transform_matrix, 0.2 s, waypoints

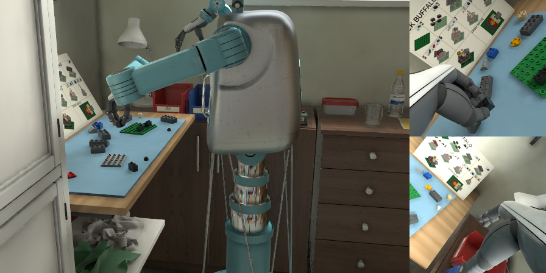R 300 -468 285, 0 0 -100, 100 0 0, 96, tips 15 -12 123, 21 106 124, 4 106 125. L 472 -18 84, -1 1 -100, -96 28 1, 10, tips 15 -34 124, 21 -59 125, 4 -59 125. Base. Camera -113 1632 557, 16 -94 -29, -99 -17 0
right matrix: 0.000 1.000 0.000 0.300 1.000 0.000 -0.002 -0.468 -0.002 0.000 -1.000 0.285; gripper: 0.096; thumb: 0.015 -0.012 0.123; index: 0.021 0.106 0.124; middle: 0.004 0.106 0.125
left matrix: -0.283 -0.959 -0.009 0.472 -0.959 0.283 0.008 -0.018 -0.005 0.011 -1.000 0.084; gripper: 0.010; thumb: 0.015 -0.034 0.124; index: 0.021 -0.059 0.125; middle: 0.004 -0.059 0.125
base: 0.000 0.000 0.000

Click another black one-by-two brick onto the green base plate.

right matrix: 0.000 1.000 0.000 0.300 1.000 0.000 0.000 -0.468 0.000 0.000 -1.000 0.284
left matrix: -0.244 -0.970 -0.002 0.478 -0.970 0.244 0.001 -0.084 -0.001 0.002 -1.000 0.073; gripper: 0.000; thumb: 0.017 -0.050 0.118; index: 0.020 -0.048 0.121; middle: 0.004 -0.054 0.123
